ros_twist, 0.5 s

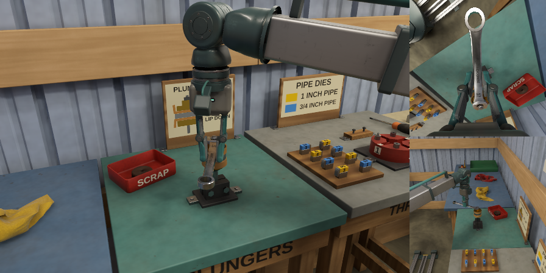R 544 -542 150, 0 0 -100, 88 -47 0, 17. Camera 743 -51 401, -33 -87 -38, -93 36 -2

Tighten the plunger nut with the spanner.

twist: {linear: {x: 0.036, y: -0.023, z: 0.001}, angular: {x: 0.00, y: 0.00, z: -0.44}}
gripper: {position: 0.000}
